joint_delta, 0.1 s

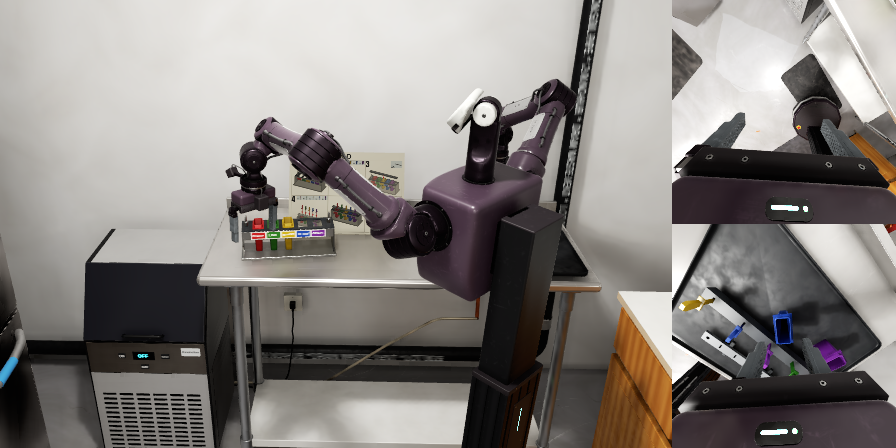R joints -10 133 -27 94 -49 40 -81, 317 -581 181, 0 1 -100, 5 -100 0, 52. L joints -28 142 26 93 -74 42 123, 444 356 293, 2 3 -100, -2 -100 -3, 110. Torso joints 809. Base. Camera -872 1307 1067, 66 -62 -42, -69 -72 0

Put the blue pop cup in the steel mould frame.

R488478503510505466509500 L501499499500501499499500 B500500500
